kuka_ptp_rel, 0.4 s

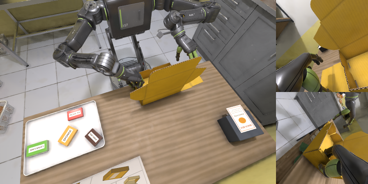R joints 76 43 -60 94 95 -74 -52, 529 -138 866, 33 -1 -95, -4 100 -2, 3, tips 16 47 122, 23 65 125, 6 65 123, -10 44 56, -22 42 51. L joints 93 41 -80 124 40 -104 88, 506 164 922, 33 11 -94, -90 -27 -35, 86, tips 15 5 124, 24 -96 125, 6 -96 125, -10 -40 66, -22 -39 59. Torso joints 246. Base. Camera 840 -239 1447, -43 17 -89, 35 94 1

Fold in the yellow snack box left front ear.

R: PTP_REL {A1 -0.20, A2 0.58, A3 0.13, A4 1.23, A5 -0.02, A6 0.07, A7 0.69}
R: GRIP(0.0)
L: PTP_REL {A1 -2.31, A2 5.14, A3 -11.92, A4 10.59, A5 -17.62, A6 -10.26, A7 12.54}
L: GRIP(83.1)
